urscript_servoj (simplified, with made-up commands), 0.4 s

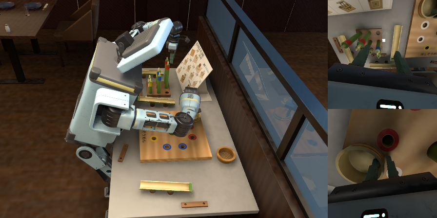R joints 96 1 -90 79 -106 87 -58, 467 63 48, 0 0 -100, -70 -71 0, 22. L joints 127 72 -78 119 107 -109 36, 383 355 315, 0 -1 -100, -25 -97 1, 64. Torso joints 440. Base. Camera 169 -1192 1193, 9 76 -64, 100 -7 5
right: servoj([1.6840, 0.0239, -1.5676, 1.3750, -1.8533, 1.5131, -1.0064])
right: rq_move(204)
left: servoj([2.2087, 1.2565, -1.3609, 2.0781, 1.8714, -1.9066, 0.6352])
left: rq_move(107)
set_torso([0.440])
set_base([0.000, 0.000, 0.0000])

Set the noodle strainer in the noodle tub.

right: servoj([1.7218, 0.0381, -1.5403, 1.4069, -1.8215, 1.5513, -0.9976])
set_base([0.000, 0.000, -0.0001])
